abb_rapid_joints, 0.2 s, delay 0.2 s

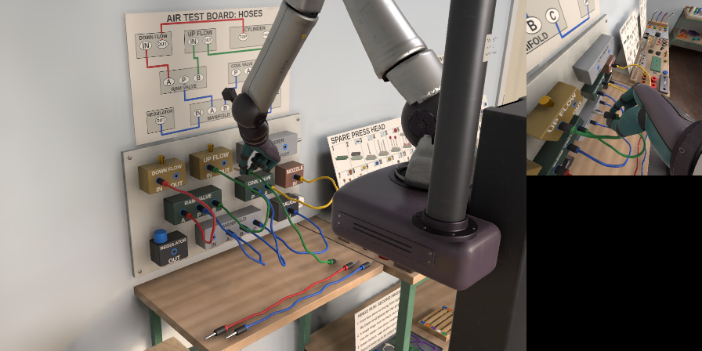R joints -7 41 6 111 98 -39 3, 565 -2 1151, 49 12 -86, 2 -99 -13, 2, tips 15 35 124, 16 59 126, 6 45 63, -11 43 55, -22 42 50. Torso joints 964. Base. Camera -405 790 1604, 71 -61 -35, -66 -75 0
MoveAbsJ [-7.0,40.7,6.4,110.8,98.4,-39.0,3.4], vmax, fine, tool0;
g_MoveTo 2.2;
Set_thumb [14.7,34.8,124.1];
Set_index [15.6,58.6,125.6];
Set_middle [6.4,45.3,62.7];
Set_ring [-10.5,43.2,55.5];
Set_little [-22.0,41.7,50.5];
Set_torso [964.4];
Set_base [0.0,0.0,0.0];

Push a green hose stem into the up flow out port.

MoveAbsJ [-6.0,43.2,7.5,104.9,102.3,-40.6,-1.9], vmax, fine, tool0;
g_MoveTo 0.4;
Set_thumb [17.5,53.5,117.3];
Set_index [19.6,40.0,118.1];
Set_middle [6.3,45.1,63.0];
Set_ring [-10.7,43.5,55.2];
Set_little [-21.2,40.8,51.1];
Set_base [0.2,0.0,0.0];
